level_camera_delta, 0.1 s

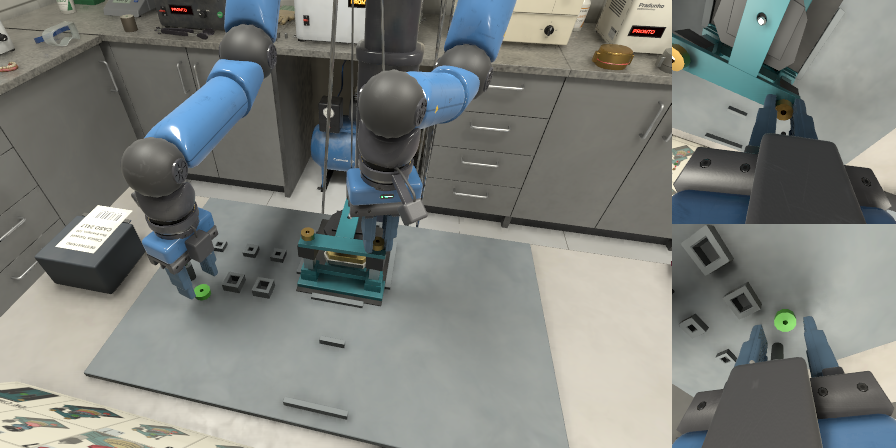R -233 509 412, 0 100 0, -47 0 -88, 44. L 62 431 423, 0 100 0, 99 0 10, 20. Base. Camera 1445, 0 68 73, 100 1 0

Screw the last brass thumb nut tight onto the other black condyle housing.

R500500500 L500501500499545499510 B500500500
